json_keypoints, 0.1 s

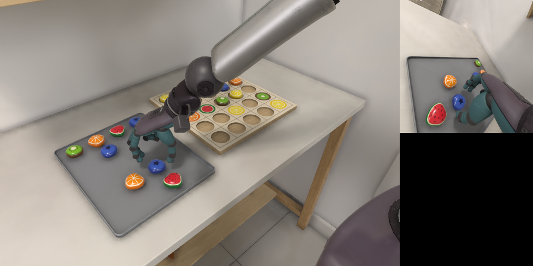R 520 255 797, 1 0 -100, 64 77 0, 56, tips 15 11 124, 24 82 126, 6 82 126, -10 41 65, -22 39 60. Camera 53 424 1256, 66 -41 -62, -53 -85 0
{"arm": {"points": [519.0, 255.6, 917.1, 495.4, 226.4, 797.0, 544.0, 284.5, 797.2], "thumb": [15.1, 11.5, 124.4], "index": [23.6, 82.1, 125.5], "middle": [6.5, 82.4, 125.6], "ring": [-9.9, 40.7, 65.5], "little": [-21.7, 38.8, 59.7]}}

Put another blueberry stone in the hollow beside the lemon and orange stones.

{"arm": {"points": [518.6, 255.3, 902.3, 495.0, 226.4, 782.2, 543.6, 284.2, 782.5], "thumb": [15.0, 11.8, 124.4], "index": [23.6, 82.0, 125.5], "middle": [6.4, 83.1, 125.5], "ring": [-9.9, 40.8, 65.3], "little": [-21.2, 39.3, 59.4]}}
